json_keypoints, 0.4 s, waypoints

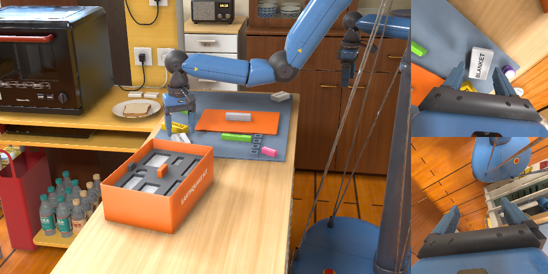R 145 -218 81, 0 0 -100, 0 100 0, 94. L 540 419 60, 0 0 -100, 74 67 0, 64. Base. Camera -187 1695 707, 41 -81 -42, -90 -44 -3
{"right": {"points": [145.0, -217.1, 200.7, 145.0, -274.6, 80.9, 145.0, -160.6, 80.4]}, "left": {"points": [540.1, 418.7, 180.3, 571.6, 446.7, 60.4, 509.3, 390.9, 60.1]}, "base": [0.0, 0.0, 0.000]}

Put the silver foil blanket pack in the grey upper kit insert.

{"right": {"points": [145.1, -217.0, 200.8, 145.2, -274.6, 81.1, 145.2, -160.6, 80.6]}, "left": {"points": [543.8, 419.7, 151.5, 574.1, 446.8, 31.1, 511.9, 391.0, 31.9]}, "base": [0.0, 0.1, 0.000]}
